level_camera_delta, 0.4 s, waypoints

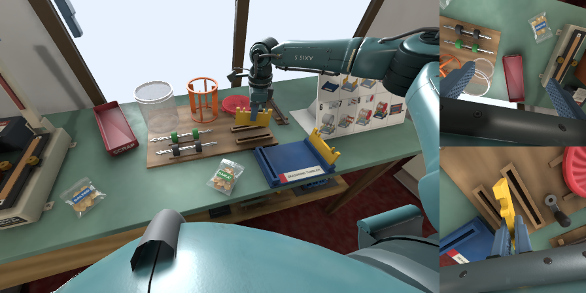R 117 385 488, 0 100 -1, 10 1 100, 7. L -298 84 323, 0 100 0, -97 0 -26, 110. Base. Head -15 48. Camera 479, 0 74 67, 100 0 0

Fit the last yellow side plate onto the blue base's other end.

R514490442500557499493 L500500500 B500500500
